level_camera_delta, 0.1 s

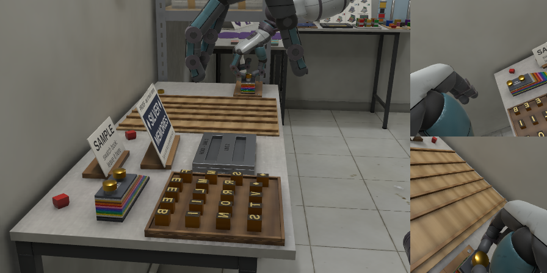R 147 350 1588, -1 100 -1, -97 -1 -24, 8, tips 24 36 133, 27 76 135, 9 54 86. L 62 124 644, 0 100 0, 100 0 5, 119, tips 22 14 152, 30 -130 154, 6 -130 154. Base. Camera 415, 0 34 94, 100 0 0

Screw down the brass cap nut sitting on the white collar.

R501499499500529500492t501509497i501492497m500500496 L500500500500500500500 B500500500
